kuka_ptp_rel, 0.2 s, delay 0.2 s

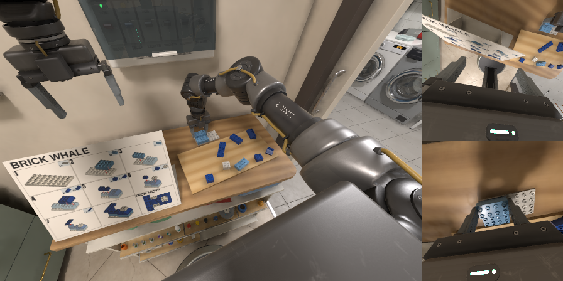R joints 94 8 -128 52 -61 26 -41, 664 -206 35, 0 0 -100, 1 -100 0, 62. L joints 156 -1 -146 96 -27 60 -172, 497 101 402, 0 0 -100, 0 -100 0, 110. Torso joints 745. Head -24 48. Camera 122 -32 599, 61 -27 -74, -41 -91 0

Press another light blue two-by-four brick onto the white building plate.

R: PTP_REL {A1 -0.15, A2 0.01, A3 0.00, A4 0.01, A5 0.10, A6 -0.12, A7 0.04}
R: GRIP(51.4)
